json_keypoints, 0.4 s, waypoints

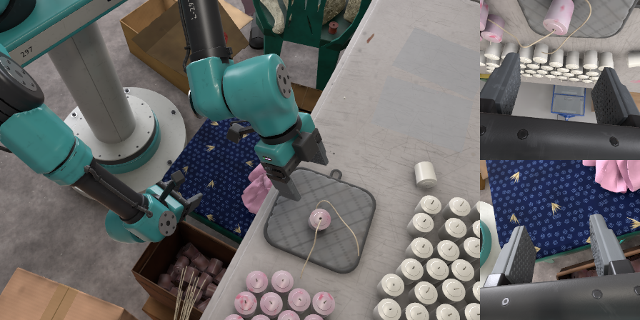R 619 -105 583, -7 82 -57, 100 8 0, 57. L 876 -15 895, 51 5 -86, -11 99 -1, 75. Camera 1048 -329 1556, -36 34 -87, 72 70 -2
{"right": {"points": [626.9, -202.7, 652.1, 580.5, -108.0, 583.0, 657.3, -101.5, 583.3]}, "left": {"points": [814.4, -21.4, 997.9, 870.5, 32.0, 894.7, 881.0, -62.2, 895.3]}}

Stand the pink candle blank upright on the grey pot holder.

{"right": {"points": [626.9, -202.8, 652.1, 580.4, -108.1, 583.0, 657.3, -101.6, 583.3]}, "left": {"points": [834.0, -18.6, 967.3, 884.7, 30.9, 861.0, 894.5, -56.3, 861.3]}}
